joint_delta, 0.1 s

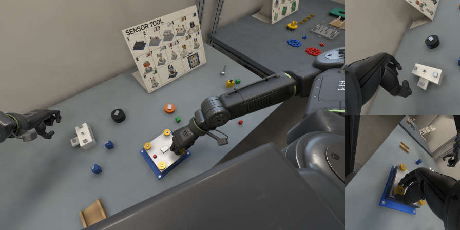R joints 85 68 -123 141 71 -33 -19, 270 -131 65, 0 0 -100, 0 100 0, 19, tips 14 24 104, 20 56 105, 5 56 105, -9 35 47, -18 35 43. L joints 107 69 -125 118 63 -38 38, 491 257 132, 0 0 -100, -92 40 0, 20, tips 14 -17 90, 14 -62 92, 5 -36 62, -9 -34 55, -18 -32 50. Torso joints 746. Base. Head -23 57. Camera 116 -27 583, 50 -21 -84, -39 -92 0

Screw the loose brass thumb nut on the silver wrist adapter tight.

R501499500500500499496485t500505499i500497499m500498499r500500500l500500500 L500499500500500500501501t500501501i501500500m500500500r500500500l501500499 B500500500
